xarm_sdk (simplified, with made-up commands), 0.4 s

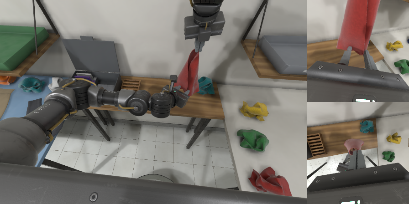R 595 -116 390, 28 -14 -95, 6 -98 17, 2. L 552 -93 193, 76 -48 -44, -53 -85 0, 37. Base. Head 6 54. Camera 123 7 681, 58 6 -81, 10 -99 0
right.set_servo_cartesian([595.1, -116.5, 390.3, 170.0, -15.2, 6.2])
right.set_gripper_position(14)
left.set_servo_cartesian([551.9, -92.8, 193.2, -179.9, -64.2, -32.1])
left.set_gripper_position(288)
base.move(0.0, 0.0, 0.0)
head.move(5.7, 54.5)

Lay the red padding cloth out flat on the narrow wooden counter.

right.set_servo_cartesian([595.1, -116.2, 390.4, 170.0, -15.3, 6.1])
right.set_gripper_position(0)
left.set_servo_cartesian([554.5, -96.3, 191.1, -180.1, -64.2, -32.0])
left.set_gripper_position(141)
base.move(-0.2, 0.0, 0.0)
